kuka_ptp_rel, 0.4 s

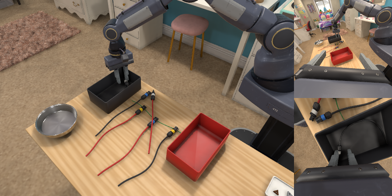R joints 53 49 -3 56 -3 63 52, 396 -647 40, 4 13 -99, 96 -29 0, 29. L joints 4 39 4 90 49 78 41, 467 24 280, -23 -92 -31, -91 31 -26, 110. Torso joints 515. Camera 843 -87 657, -51 -47 -72, -67 74 -1

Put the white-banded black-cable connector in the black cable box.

R: PTP_REL {A1 -1.60, A2 -6.06, A3 -0.55, A4 0.17, A5 0.06, A6 5.99, A7 0.64}
